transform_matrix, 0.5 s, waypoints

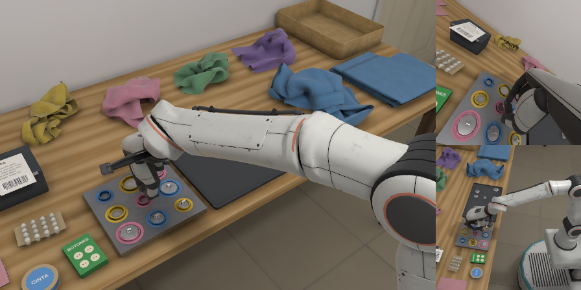R 692 -2 830, -1 0 -100, 94 -34 -1, 0, tips 24 55 154, 27 77 156, 9 63 92, -14 60 82, -31 58 74. Camera 138 383 1529, 50 -57 -65, -74 -67 2
matrix: 0.342 0.939 -0.010 0.692 0.940 -0.343 0.001 -0.002 -0.002 -0.009 -1.000 0.830; gripper: 0.000; thumb: 0.024 0.055 0.154; index: 0.027 0.077 0.156; middle: 0.009 0.063 0.092; ring: -0.014 0.060 0.082; little: -0.031 0.058 0.074

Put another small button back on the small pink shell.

matrix: 0.350 0.937 -0.002 0.692 0.937 -0.350 0.004 0.001 0.003 -0.004 -1.000 0.826; thumb: 0.024 0.057 0.153; index: 0.027 0.075 0.155; ring: -0.014 0.059 0.082; little: -0.030 0.059 0.074
